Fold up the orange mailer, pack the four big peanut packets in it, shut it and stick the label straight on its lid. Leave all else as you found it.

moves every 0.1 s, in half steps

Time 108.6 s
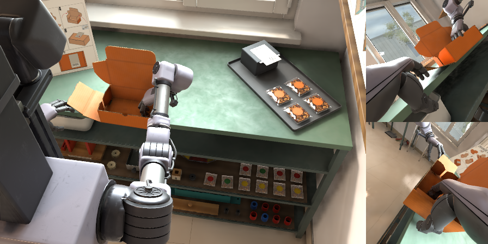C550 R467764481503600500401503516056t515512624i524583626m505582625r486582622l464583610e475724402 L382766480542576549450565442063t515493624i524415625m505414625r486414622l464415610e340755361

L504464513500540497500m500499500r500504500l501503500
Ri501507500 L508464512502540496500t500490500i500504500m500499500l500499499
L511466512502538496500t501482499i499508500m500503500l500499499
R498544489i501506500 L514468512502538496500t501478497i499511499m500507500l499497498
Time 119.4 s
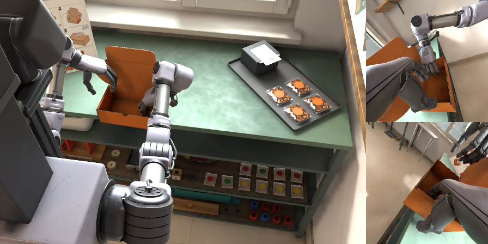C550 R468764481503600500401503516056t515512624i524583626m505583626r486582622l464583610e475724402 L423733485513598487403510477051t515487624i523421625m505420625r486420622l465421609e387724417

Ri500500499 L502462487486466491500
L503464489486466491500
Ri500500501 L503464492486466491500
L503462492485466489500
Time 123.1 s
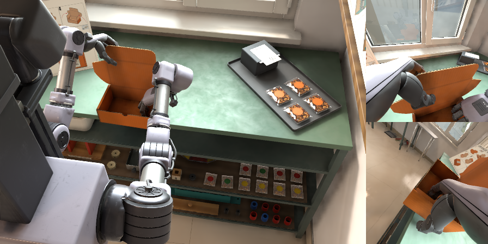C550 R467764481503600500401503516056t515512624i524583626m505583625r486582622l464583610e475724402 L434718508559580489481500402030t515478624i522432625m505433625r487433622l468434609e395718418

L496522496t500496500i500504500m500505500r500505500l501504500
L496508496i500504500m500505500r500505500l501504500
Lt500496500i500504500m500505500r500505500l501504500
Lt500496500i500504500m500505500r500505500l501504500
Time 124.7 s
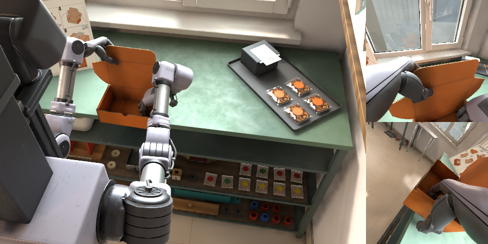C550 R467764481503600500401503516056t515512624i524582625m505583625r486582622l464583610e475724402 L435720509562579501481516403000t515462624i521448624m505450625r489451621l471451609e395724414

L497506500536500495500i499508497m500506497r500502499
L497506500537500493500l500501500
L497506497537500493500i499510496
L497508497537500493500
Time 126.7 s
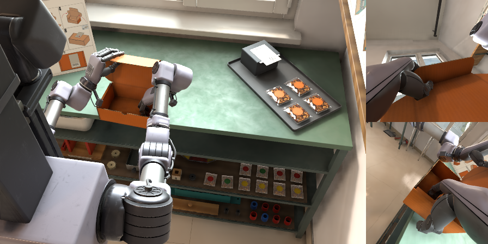C550 R467764482503600500402503517057t515512624i524583625m505583625r486582622l464583610e475724402 L436722516575501566499600500000t525449618i522438628m505446628r489451621l472452609e375737408

L499514501529498493500
L497510500523498496500
L496508496
hold
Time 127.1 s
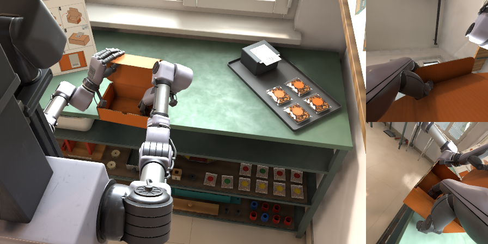C550 R467764482503600500402503517057t515512624i524583626m505583625r486582622l464583610e475724402 L436723517574491566502599511000t525449618i522438628m505446628r489450621l472452609e376726418

hold
Ri499495500 L496504490493500501500t494499501i499516495m500509495
L496502490481502503500t497500500i499507498m500504498r500501500
Ri499494500m500516502 L496500487476502506500t500501500i500499500m500499500r500499500
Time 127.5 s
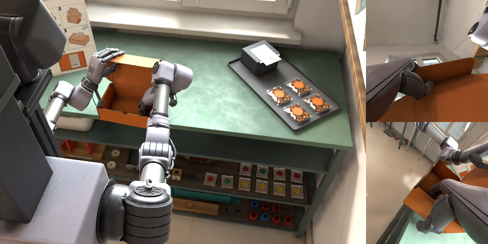C550 R467764482503600500402503517057t515512624i524583625m505583625r486582622l464583610e475724402 L436722517576500565500600501000t525449618i522437628m505445628r489450622l472452609e375732413

L497498484470502508500l500499500
L491496481467502505500m500499500r500499500
L484490477467502505500t500502501i500500499r500499500l500498500
L472486472470500505500t500503500i500499499m500498499r500497500l499497500
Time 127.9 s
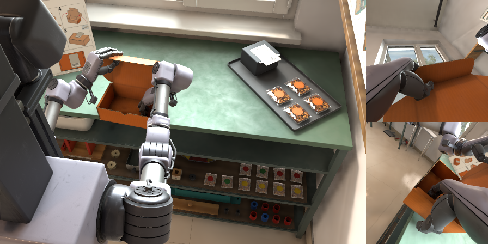C550 R467764482503600500402503517057t515512624i524583625m505583625r486582622l464583610e475724402 L434721513577519561493597478000t526451619i522436627m505444628r489449622l472451609e376742402

L458482465474500504500t497510503i501495499m500494499r499492500l499494500
Rm500515502 L446476455479500503500t493521504i501493498m500489498r499490500l497486500
Ri499493500 L434474444t490527505i501493498m500489498r499486500l496482501
L435480443t493523503i501494499m500488498r499485500l496481500
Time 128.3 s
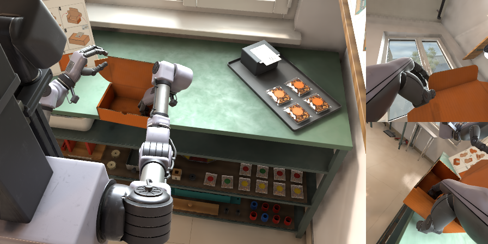C550 R467764482503600500402503517057t515512624i524583625m505583625r486582622l464583610e475724402 L422716504576528559491594466028t518474623i523429625m505433626r488436621l468435610e373749393

Rm500515503 L464492466t496517502i501493500m500489499r499490500
L489500485t498512501i501493501m500489500r499488500l498489500
Lt499507500i501495500m500493500r499491500l498492500
hold
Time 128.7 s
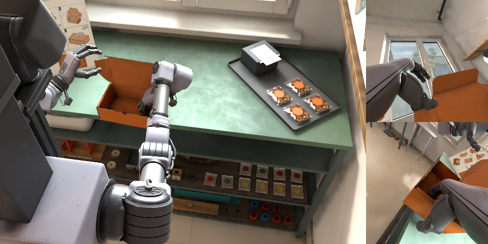C550 R467764482503600500402503517056t515512624i524583625m505582625r486582622l464583610e475724402 L419715502576528559492594466052t515488624i523421626m505421625r486422622l465422610e369750390

Lt500499500
Ri499493501
Lt500498500
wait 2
Li500499500
Lt500504501i501494501m500509496r500503499
Ri499493500 Lt499513501i501485501m500526483r502521491l502511499
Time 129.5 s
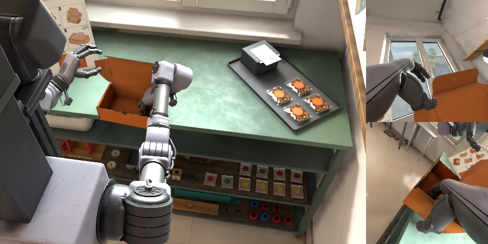C550 R467764482503600500402503517056t515512624i524583626m505583626r486582622l464583610e475724402 L419715502576528559492594466051t515487624i524419626m505422625r486421621l465420610e369750390

Lt500521500i502479500m500534463r503535472l507534486
Rm500516502 Lt500521498i502481498m500525457r502534455l508542464
Ri499493499 Lt500514498m500509471r501519456l505528454
Lt500507498m500503488l501510467
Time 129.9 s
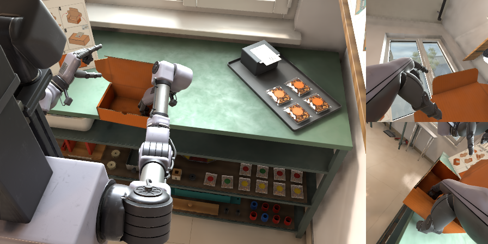C550 R467764482503600500402503517056t515512624i524582626m505583625r486582622l464583610e475724402 L419715502576528559492594466068t515509624i526397625m505456581r489460578l473463576e369750390

Lm500501494r500500490l500499484
Lr500499496l500499494
hold
Ll500500499
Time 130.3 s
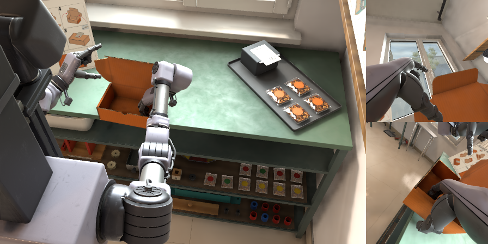C550 R467764482503600500402503517056t515512624i524582625m505582625r486582622l464583610e475724402 L419715502576528559492594466071t515512623i526395624m505457575r489460566l473463560e369750390

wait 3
Ri499493500
Ri499493501
Rm500517503
hold
hold
Ri499492500
hold
hold
R500548482m500517502 L491514502497502506500t500492501i499506501
R500550482 L485524511495504510500t500489501i499510501
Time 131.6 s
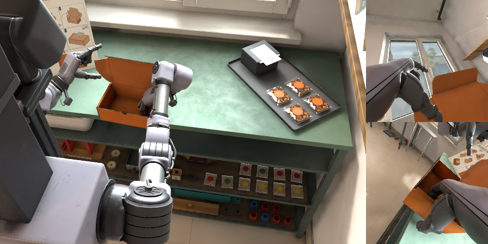C550 R467764482503600500402503517056t515512624i524583626m505583625r486582622l464583610e475724402 L419716502576529558490593466069t515511623i526397625m505457575r489460566l473463560e368750390

L482524516497504511500t500487501i499512501
L482526516498504513500t500488500i499511500
L484526515498504513500t500489500i499511500
L482526513497504511500t500488500i499511500
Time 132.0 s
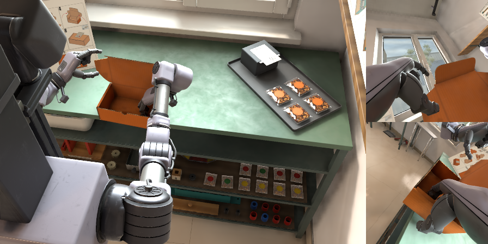C550 R467765482502600500402502517056t515512624i524582625m505582625r486582622l464583610e475724402 L416721507575537555481592465046t515495624i524412626m505457575r489460566l473463560e364747395

L482524513497504511500t500489500i499511500
L482526513496504514500t500488500i499511500
L484526515496504514500t500490500i499511500
L482526516497504511500t500492500i499507500
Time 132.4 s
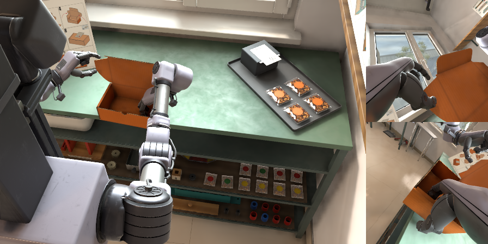C550 R467765482502600500402502517056t515512624i524582625m505582625r486582622l464583610e475724402 L413726511573545552471589464025t515482624i523426626m505457575r489460566l473463560e361744400

L482526516497504511500t500493500i499505500
L482526513496504514500t500501500i500504499
Rm500518502 L482528513496504514500t500498499i499510498m500500498r500500499l500500499
L482534513495504512500m500500497r500500498l500500498
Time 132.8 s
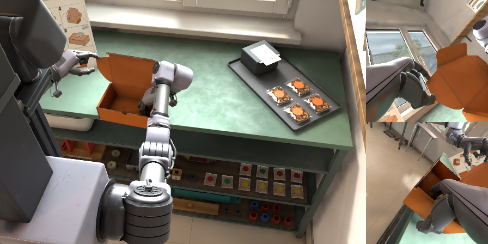C550 R467765482502600500401502517056t515512624i524582625m505582625r486582622l464583610e475724402 L409731516570552549463585464021t515478624i523427626m505457574r489460566l473463560e359739405

Ri499492500 L484532515495504512500t500496499i499511498r500500498
L484526515496504514500t501495499i500506499m500500498r500500498l500499498
L484526515496504514500t501494499i500506499m500500498r500500498l500499498
L484526515497504511500t501493499i500505499r500500498
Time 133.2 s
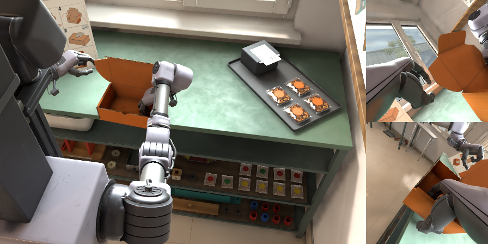C550 R467765482502600500402502517056t515512624i524582625m505582625r486582622l464583610e475724402 L406737521567559545453580463009t516472623i522440623m505457571r489460563l473462557e359734411

L484524515497504511500t500493499i499504499m500500498
L488524511498504513500t499505502i501490503m500500504r500500504l500501503
L506516489i501489503
L524510467498500504500
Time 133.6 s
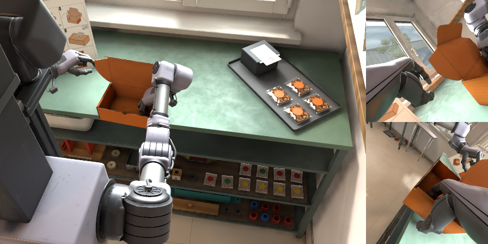C550 R467765482502600500401502517056t515512624i524582625m505582625r486582622l464583610e475724402 L405741523564564543447577464011t515472624i522435625m505457573r489460565l473462558e359730415

Rm500519502 L525506456r500500501
L514502458
L504504459
L504506459499500499500
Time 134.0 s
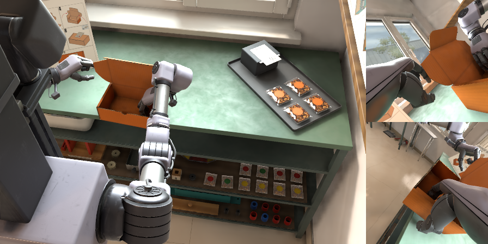C550 R467765482502600500402502517055t515512624i524581625m505582625r486582622l464583610e475724402 L408741516563565543446576463015t515475624i522434626m505457574r489460566l473463559e360738407

L506506459
Ri499493501 L508506458500498500500i500498500
L510506454500496500500
L512506454499494501500i500498500
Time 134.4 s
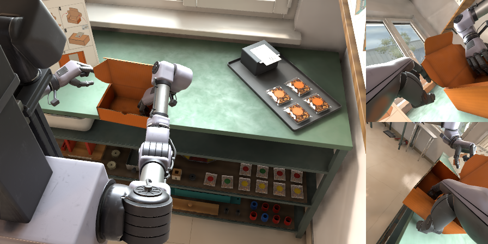C550 R467765482502600500402502517056t515512624i524582625m505583625r486582622l464583610e475724402 L409741508563564544448576462016t515475624i522433626m505457574r489460566l473463559e360744399

Ri499493501m500518502 L517504456500494503500i500498500
R501550480 L523502457500496503500
Ri499493500m500517502 L532496466498502507500
Rm500516502 L537492475496510514500
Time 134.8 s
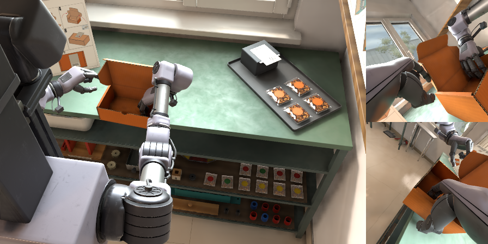C550 R467764482502600500402502517057t515512624i524582626m505585626r486582622l464583610e475724402 L414741501559567545447575460016t515475624i522432625m505457574r489460566l473463559e365749393

L540490488496520517500
Rm500515502 L541492501498524515500
L536492513499524511500
Ri499494500m500514502 L534494520501520504500
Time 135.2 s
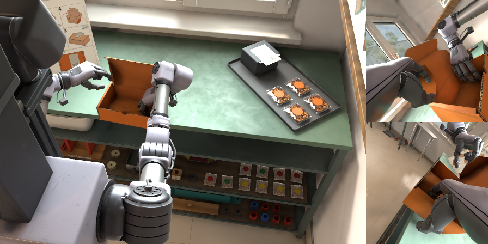C550 R467764482502600501402502517057t515512624i524582626m505584625r486582622l464583610e475724402 L423739501558573535433568469016t515475624i522433625m505457574r489460566l473463559e372743401

L530496527500514500500i500497501
L525500531500508500500
L522504534i500496501
Rm500513502 L518508535i500496501
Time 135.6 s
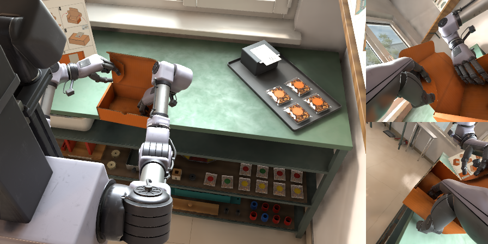C550 R467765482502600501402502517056t515512624i524582625m505584625r486582622l464583610e475724402 L429738509561573531431568475016t515475624i522433625m505457574r489460566l473463559e375734411

L512512532i500496501
Ri500495500 L506512522
Rm500513503 L493506493499498501500
L479496465499494501500i500495501
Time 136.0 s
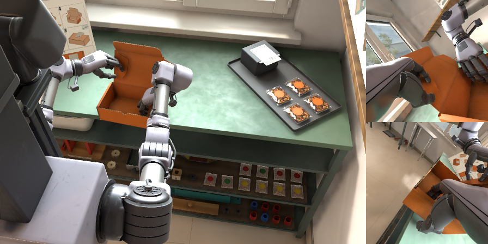C550 R467765482502600500402502517056t515512624i524581625m505584625r486582622l464583610e475724402 L431739514561573531431568475016t515475624i522433626m505457574r489460566l473463559e376730415

Rm500512503 L470492452i500495501
Ri500496501 L466492450500494500500
L451492461497488500500i500499500
L435492470496482501500
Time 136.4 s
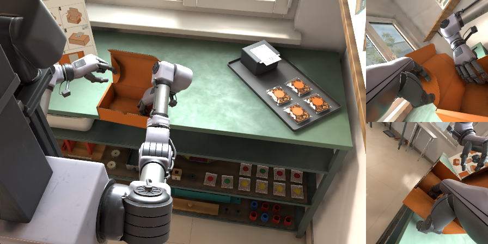C550 R467765482502600501402502517057t515512624i524582625m505584625r486582622l464583610e475724402 L423736506558573534433568470018t515475624i523429627m505457574r489460566l473463559e372739406

Rm500511503 L418490469489492502500i500501499
L414492464484504503500i500503499
Rm500510503 L442494474
Rm500510503 Li500502500
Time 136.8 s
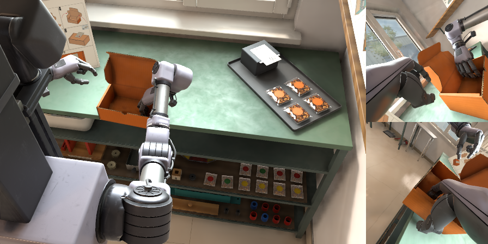C550 R467765482502600501402502517055t515512624i524580625m505583625r486582622l464583610e475724402 L408733501556577531432564464017t515475624i522431625m505457574r489460566l473463559e359741404

Rm500511503 L500504492497500500500
Ri500497501
L496504493
Ri500497500m500509503
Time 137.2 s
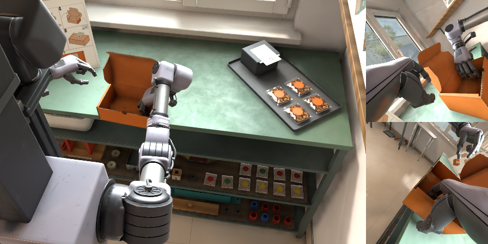C550 R467765482502600501401502517056t515512624i524581625m505584625r486582622l464583610e475724402 L408733501556577530432564463016t515475624i522432626m505457574r489460566l473463559e359741404

Ri500498500
L498504491
hold
Rm500509503 L498506491
hold
Ri500499501
Rm500508503
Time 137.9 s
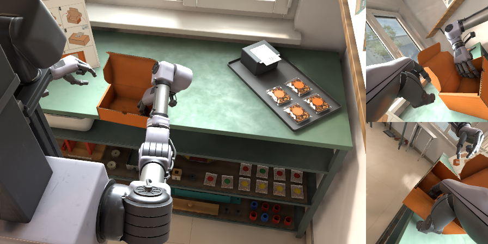C550 R467765482502600501401502517056t515512624i524581625m505584625r486582622l464583610e475724402 L408734501556577530432564463016t515475624i522432626m505457574r489460566l473463559e359741403

L508506476496506504500t500503500i500496500
L525510448489514515500t500507500i501493500
L541514428485520522500t500510500i501490500
Rm500508503 L545516422483522523500t500511500i501489500
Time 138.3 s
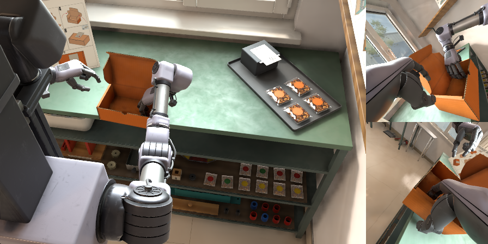C550 R467764482502600501401502517056t515512624i524581626m505584625r486582622l464583610e475724402 L413735492551584520424555466025t515481624i523425626m505457574r489460566l473463559e364742402

Ri500500501 L545516427483522523500t500512500i501489500
Rm500507503 L546520440483520526500t500510500i501491500
L549528462486518529500
Ri500501500 L549538491489512529500
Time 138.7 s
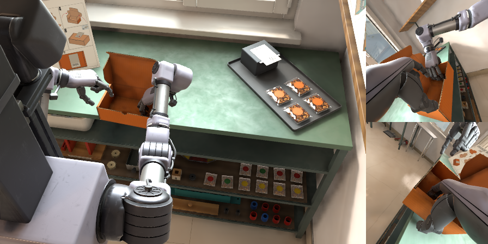C550 R467764482502600501401502517056t515512624i524581626m505584625r486582622l464583610e475724402 L422740480536593504410535473043t515494624i524414626m505457574r489460566l473463559e379741402

L547540514493508528500
Rm500506503 L543540523494504527500
L533542519496502522500
Ri500501501 L522544512498502518500
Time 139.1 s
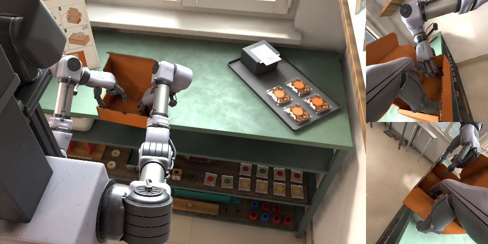C550 R467765482502600501401502517056t515512624i524581625m505584625r486582622l464583610e475724402 L431749485517598499404517476045t515494624i524413626m505457574r489460566l473463559e393733407

L512546505498502515500
Rm500505503 L506544500498500513500
Ri500502501 L502546496498500510500
L500544494500502508500
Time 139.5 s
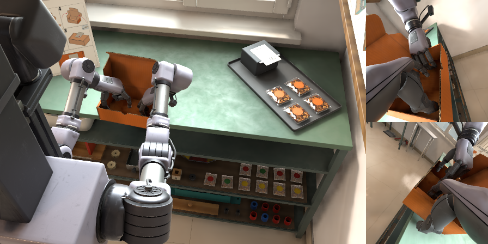C550 R467765482502600501401502517056t515512624i524581625m505584625r486582622l464583610e475724402 L433758487508600497403507476045t515494624i524413626m505457574r489460566l473463559e397731407

L499544493498502510500
Rm500505503 L499546496498500510500
Rm500504503 L497538494498500507500
Ri500503500 L498530489
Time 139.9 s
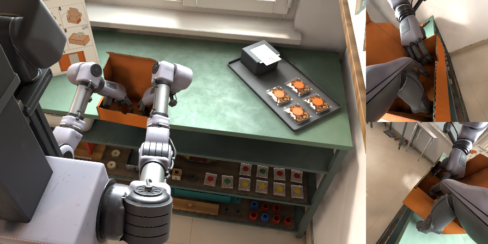C550 R467764482502600501401502517056t515512624i524581625m505584625r486582622l464583610e475724402 L433765487501600496403500477046t516496624i524413626m505457574r489460566l473463559e398730408

L495536483
L493542480t498498500
L493548477t498497500i500499500
Ri500504501 L491552475i500499500
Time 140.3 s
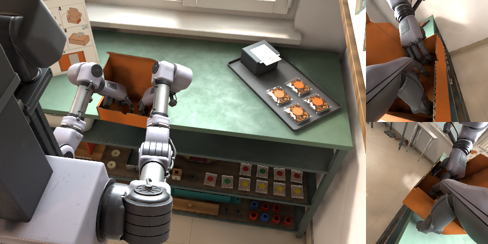C550 R467765482502600501401502516056t515512624i524581625m505583625r486582622l464583610e475724402 L434765487501600497403501477046t516497624i524413625m505457574r489460566l473463559e398731407

L492554473t498496501
Rm500503503 Li500499501
Lt497496501
Ri500505501
Rm500503504 L493556474t497496501
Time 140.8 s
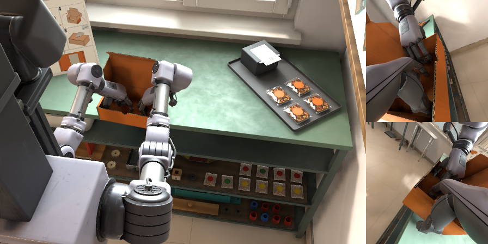C550 R467765482502600500401502516056t515512624i524581625m505583625r486582622l464583610e475724402 L433765487501600497403500477046t516496624i524413625m505457574r489460566l473463559e398731406

R503546479495506488500 Lt497495501
R501540477495510488500
R498532477493512490500i501506501
R497526479493514490500m500503503
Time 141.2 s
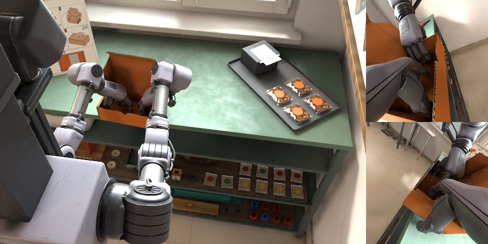C550 R466764481503600500402503520056t515512624i524582626m505583626r486582622l464583610e474726401 L433765487501600497403500477046t516496624i524413626m505457574r489460566l473463559e399731407

R495520480495514491500 L493556474t497495501
R495514480496512493500
R497500481496510496500i500500499 Lt499496500i500504500
R497480484496504498500i500497499m500504501 Lt499492500i499510500m500500498r500500498l500500498
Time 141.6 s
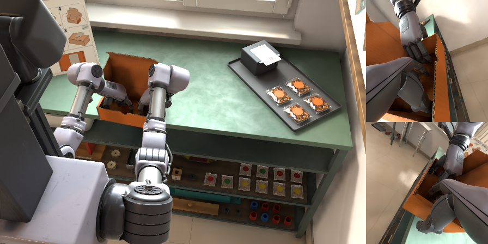C550 R466763480505600499404505529059t515512624i524586626m505584628r486582622l464583610e472728399 L433765487500600497403500476045t515495625i524412626m505457574r489460566l473463559e399731407

R496456487498500504500i500496499m500501499 Lt500485499i499517499m500500497r500500497
R498442491501500507500m500497498 Lt501483500m500500497l500500497
R500436492502500514500m500497498 Lt500487500i499513500m500500497r500500497
R500426492505500520500m500498498 Lt500490500i499509500m500500497r500500497l500500498
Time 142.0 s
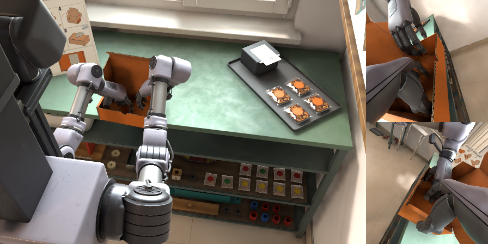C550 R465751480498600500404498529057t515512624i524583625m505583626r486582622l464583610e474726401 L433765487501600497403500476045t515495624i524413625m505457571r489460563l473463556e399731407

R502440490503500519500m500499499 Lt500493501i499507501m500500497l500500498
R499474490501500510500 Lt500495501i499505501m500500497r500500497l500500498
R499498490 Lt500495501i500503501r500499498l500499499
Lt500496500r500499500
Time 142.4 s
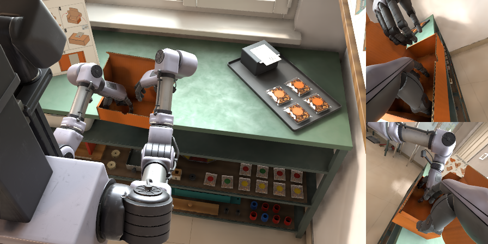C550 R465742480490599503405490529056t515512624i524583625m505582625r486582622l464583610e477725402 L433765487501600497403500477045t515495624i524414625m505457567r489459559l473462554e399731407

Lt500497500i500502500m500500502r500500502l500499501
Lr500500503l500500502
R499506490 Lt500498501i500501501m500500503
R499508487 Li500501501m500500503r500500502l500500502
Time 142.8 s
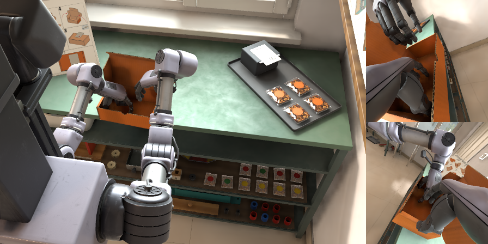C550 R465742480490599502405490529056t515512624i524583625m505582625r486582622l464583610e477725402 L433765487501600497403500477045t515495623i524413625m505457569r489459562l473462556e398731407

R501510486 Ll500500502
Lm500500502r500501502
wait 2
Rt500499500
Rt500495501i501506501m500491497r500495499l500499500 Lm500500501
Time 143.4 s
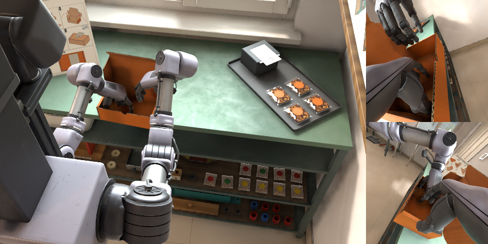C550 R465743480490599502405490529056t515511624i524583625m505582625r486582622l464583610e477726401 L433765487501600497403500477045t515495624i524413626m505457572r489460564l473462558e398731407

Rt500487501i501514501m500474483r502478491l503485499
Rt500481500i501516501m500465464r503460468l507465487
Rt500482498i501516498m500472455r502464451l509456462
Ri501509498r501480459l505471452
